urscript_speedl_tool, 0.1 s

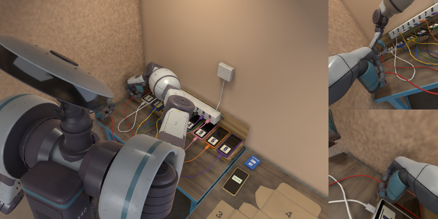R -193 1133 1191, -11 99 -9, -83 -4 56, 0, tips 30 44 134, 27 71 136, 9 55 78. L -316 1098 1009, 21 95 22, -54 30 -79, 0, tips 24 -48 133, 28 -67 135, 9 -54 86. Base. Camera 1177, -1 72 69, 100 1 0

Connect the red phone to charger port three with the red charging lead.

speedl(in_tool([0.052, -0.039, -0.071, -0.16, -0.42, 0.02]), a=5) # right
rq_move(245) # right
set_thumb([-0.013, -0.040, 0.000]) # right
set_index([-0.010, 0.040, -0.001]) # right
set_middle([0.000, 0.000, 0.021]) # right
speedl(in_tool([0.000, 0.000, 0.000, 0.00, 0.00, 0.00]), a=5) # left
rq_move(255) # left
set_thumb([0.000, 0.000, 0.000]) # left
set_index([0.000, 0.000, 0.000]) # left
set_middle([0.000, 0.000, 0.000]) # left
set_base([0.000, 0.000, 0.00])
